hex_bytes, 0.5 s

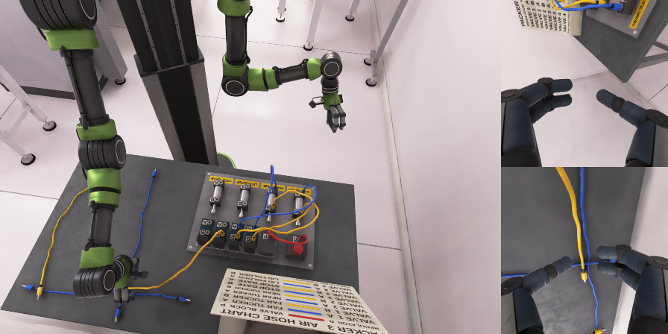R -357 1004 137, 5 98 -21, -6 -21 -98, 31, tips 0 -24 129, 12 23 131, -12 24 130. L 339 828 648, 18 47 -86, 2 88 48, 31, tips 0 24 129, 12 -24 130, -12 -24 130. Base. Camera 1073, 2 86 51, 100 -2 0

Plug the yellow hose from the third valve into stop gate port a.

7E07C28258487CF7D7C0D800800800800800800800800800800800800800800800C0D800800800800800800800800800800800800
